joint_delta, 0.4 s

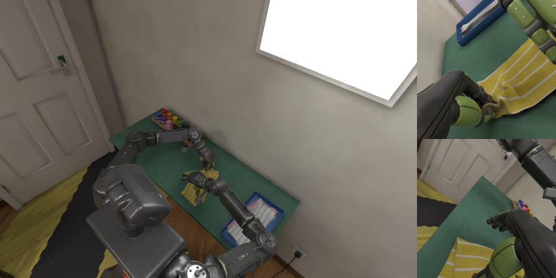R joints 68 21 -83 102 84 -39 -18, 383 131 55, -1 32 -95, 0 95 32, 96, tips 15 -12 123, 21 106 124, 4 106 126, -13 107 122, -28 104 102. L joints 77 40 -84 72 114 -64 -62, 546 164 28, 1 0 -100, -9 100 -1, 0, tips 15 -38 126, 23 -52 126, 4 -54 127, -13 -47 122, -28 -49 109. Torso joints 331. Base. Camera -64 -327 1076, 54 43 -72, 66 -75 5

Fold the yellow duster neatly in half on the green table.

R498501500499500501497500t500500501i500500500m500500500r500500500l500500500 Lt502475490i497514494m501507496r500500500l500500500 B500500500
